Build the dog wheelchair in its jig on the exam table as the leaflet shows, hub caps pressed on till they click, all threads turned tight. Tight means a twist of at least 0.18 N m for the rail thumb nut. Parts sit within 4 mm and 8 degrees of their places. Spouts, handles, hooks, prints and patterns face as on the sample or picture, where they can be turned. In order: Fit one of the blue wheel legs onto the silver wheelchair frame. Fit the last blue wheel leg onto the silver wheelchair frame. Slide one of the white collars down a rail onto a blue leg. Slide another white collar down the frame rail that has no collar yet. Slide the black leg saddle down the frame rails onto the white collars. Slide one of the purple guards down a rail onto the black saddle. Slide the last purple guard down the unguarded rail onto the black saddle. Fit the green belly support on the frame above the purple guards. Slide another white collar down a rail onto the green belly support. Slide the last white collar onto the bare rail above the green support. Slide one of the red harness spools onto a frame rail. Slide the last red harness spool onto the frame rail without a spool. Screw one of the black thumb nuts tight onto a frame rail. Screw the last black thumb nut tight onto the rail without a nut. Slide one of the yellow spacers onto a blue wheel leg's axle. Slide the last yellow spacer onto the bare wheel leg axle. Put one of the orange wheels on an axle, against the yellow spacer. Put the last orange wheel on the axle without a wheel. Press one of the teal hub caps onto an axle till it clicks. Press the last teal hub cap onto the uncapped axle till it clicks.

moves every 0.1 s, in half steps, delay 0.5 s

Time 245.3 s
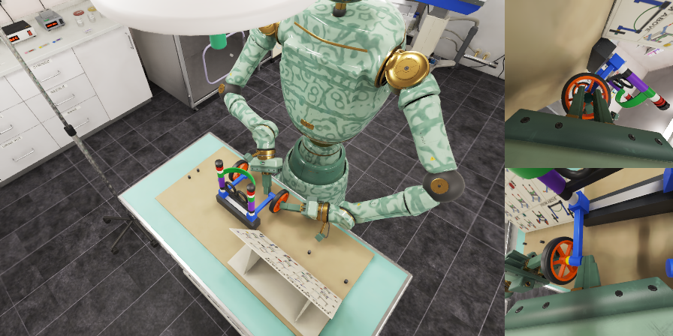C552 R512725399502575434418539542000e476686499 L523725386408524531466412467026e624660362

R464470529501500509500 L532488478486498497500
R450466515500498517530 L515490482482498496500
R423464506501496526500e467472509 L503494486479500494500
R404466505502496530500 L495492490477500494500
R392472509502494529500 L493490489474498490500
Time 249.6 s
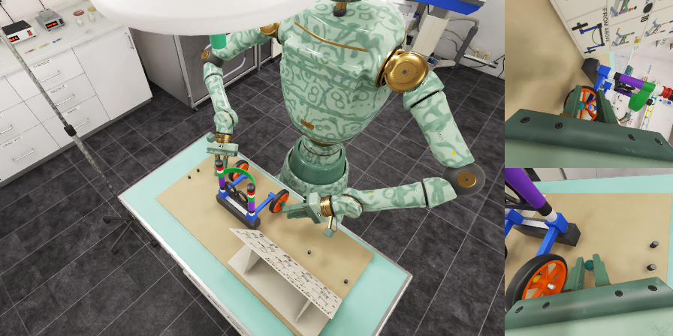C552 R466729423487570429404508526017e458667528 L526720376414549513452413511028e636657365

R508496507488514468500
R508496507488512468500 L499496502500500500472
R510496508488512468500 L494478511494502498500
R508496507488514468500 L489460519489506496500
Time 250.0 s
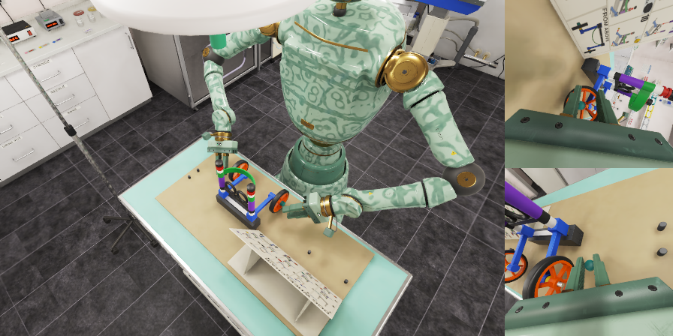C552 R468729424495566425412532534017e459667532 L526720376414549513452413511028e636657365

R508496507488514468500 L480442531483510494500e499504502
R508496507488514468500 L470434542479514494500
R508496507488514468500 L460444551476514491500
R506496507488514468500 L455460552474514490500
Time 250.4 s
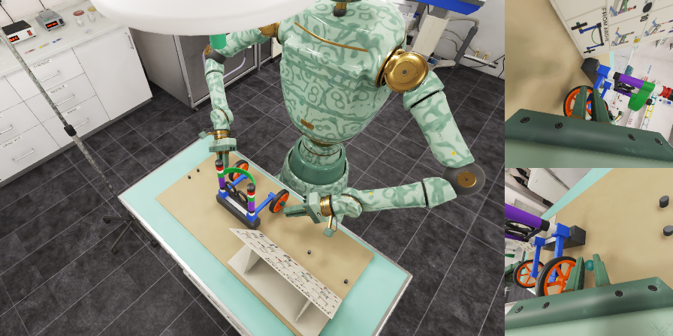C552 R470728426502560420426555539017e460667535 L526720376414549513452413511000e636657365

R506494507488514468500 L452484555474516490500
R506494507488514468500 L449504558472516490500
R508496507488514468500 L446524561472516490500
R506496507488514468500 L447540562472516490500
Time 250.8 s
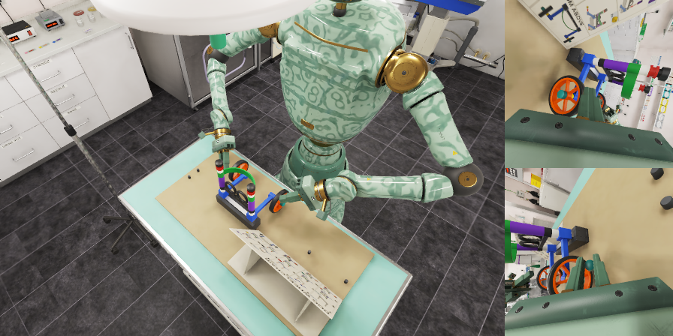C552 R472727427507552415446574540017e463668539 L521707383417554512450418527000e636658365

R505496508488514468500 L451552559471514487500
R505494508488514468500 L456558556471514487500
R506494507488514468500 L463558548471516487500
R506496507490512469500 L472554541473514488500
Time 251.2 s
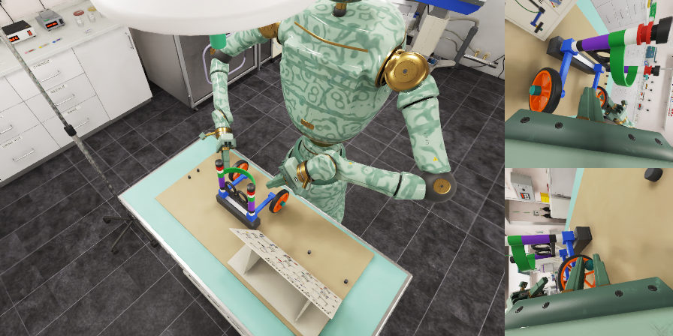C552 R473726428509542410470587538017e466670542 L510705395422563509448429548000e623665365

R506496507490512471500 L483542530476512489500
R504496506490510475500e508504503 L490530522483508494500
R509496499494508483500 L496516511491504497500
R514498492496506488500 L499506504496502499500
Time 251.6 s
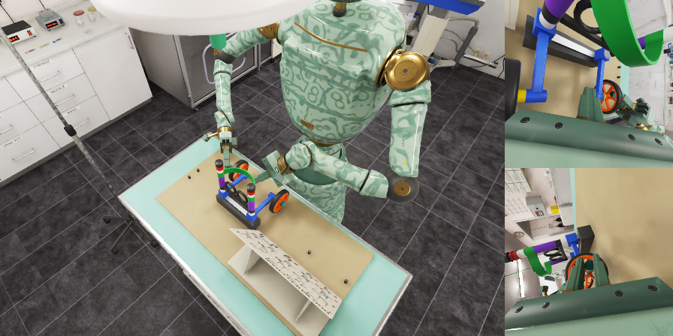C552 R474726430508533406495595532017e469672544 L499716407429570503449446567000e604675371

R514500492
R508498495 L502500501
hold
R503500499
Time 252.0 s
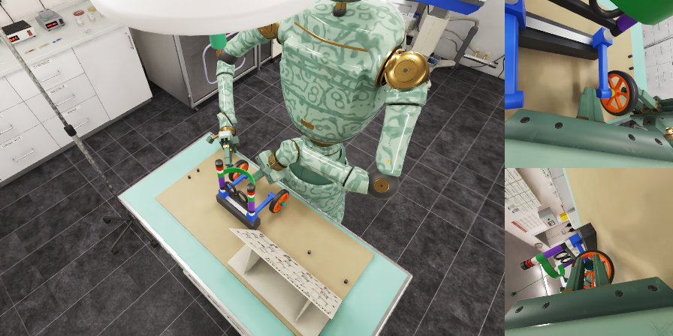C552 R475725431506524403517595525017e472673546 L496725413434575497452460578000e594678376

hold
hold
hold
R507498494 L497498503
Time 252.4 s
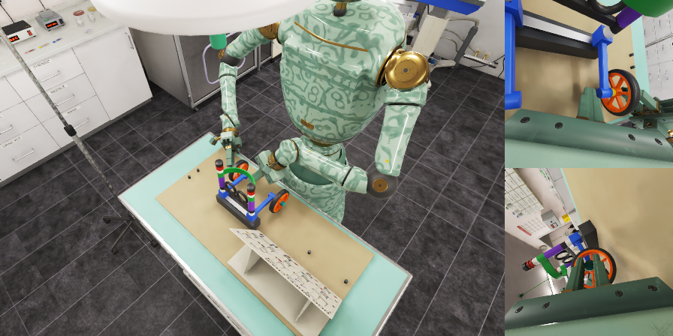C552 R478725430505523403521595523017e474675545 L496725413434575497452461579000e593679377

R512498490 L493498506
R514500486 L493498508
R513500488 L493500508
R509498493501500498500
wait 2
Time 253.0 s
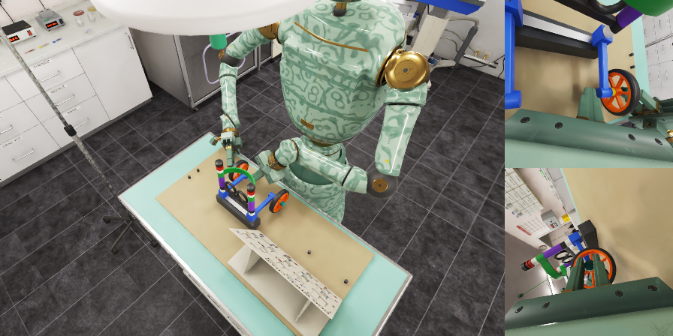C552 R478725429505523403521595524017e474676545 L495725414434575497452461579000e593679377

R507498494 L496498505
R510498491 L493498508
R516498487 L490498511
R519498484498498499500 L486498514
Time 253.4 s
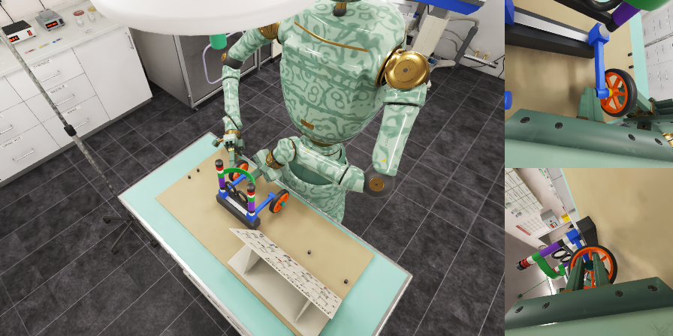C552 R480725427505523403521595524017e477678544 L494725415434575497452461579000e591679378

hold
hold
hold
R512498490 L493498508
